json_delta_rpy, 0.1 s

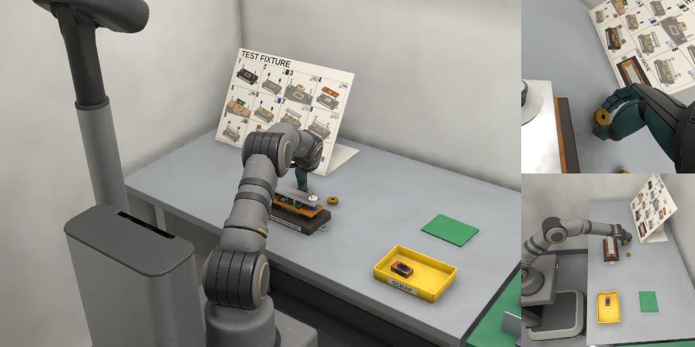R 620 255 18, 0 0 -100, 81 59 0, 33, tips 13 17 104, 20 62 105, 6 63 105. Base. Camera -611 -636 952, 66 56 -50, 62 -78 -5

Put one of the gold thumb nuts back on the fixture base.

{"arm": {"position": {"x": -0.3, "y": -0.3, "z": -0.5}, "grip": 0.44}}
